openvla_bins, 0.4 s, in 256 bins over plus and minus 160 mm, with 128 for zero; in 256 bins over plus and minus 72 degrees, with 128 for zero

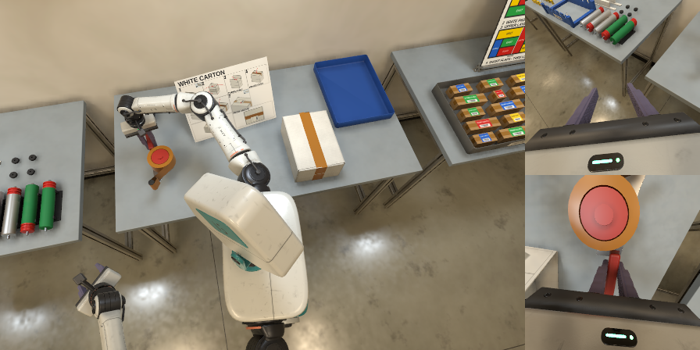R -489 -132 1334, 1 46 89, -93 33 -16, 22. L -571 341 1009, -62 -1 79, 50 -78 38, 70. Base. Camera 1264, 1 -42 -91

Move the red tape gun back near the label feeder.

124 143 175 128 128 128 0 128 128 128 128 128 128 139 128 128 128
